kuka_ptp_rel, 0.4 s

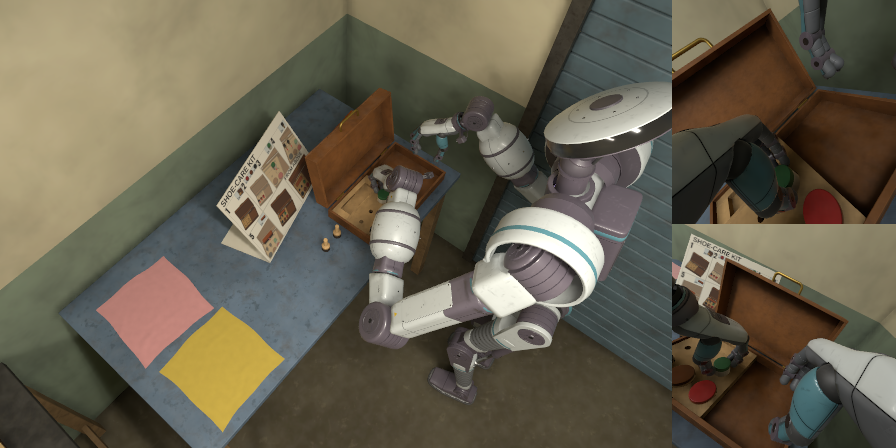R joints 5 14 9 138 23 -95 11, 471 -258 166, 1 15 -99, 100 -1 1, 56, tips 21 20 153, 30 96 155, 6 96 154. L joints 43 23 -63 114 16 -78 43, 538 -98 68, 0 0 -100, -89 45 0, 37, tips 21 -28 153, 30 -84 155, 5 -85 155. Torso joints 554. Base. Camera 103 888 1608, 28 -44 -85, -84 -54 0

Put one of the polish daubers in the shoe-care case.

R: GRIP(55.3)
L: GRIP(50.5)
L: SET_thumb({thumb_x -0.2, thumb_y 6.2, thumb_z 0.1})
L: SET_index({index_x 0.1, index_y -9.0, index_z 0.1})
L: SET_middle({middle_x -0.1, middle_y -8.0, middle_z 0.2})
